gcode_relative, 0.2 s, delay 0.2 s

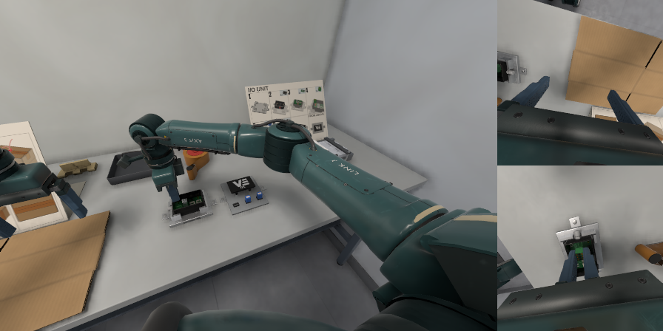R 523 37 80, 0 -1 -100, 100 0 0, 13. L 464 274 158, 0 0 -100, 0 100 0, 110. Base. Camera 110 -32 466, 73 -29 -61, -37 -93 0

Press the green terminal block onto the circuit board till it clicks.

T1 G91 G1 X0.0 Y0.1 Z-14.6 A0.0 B0.0 C0.0 S6.6
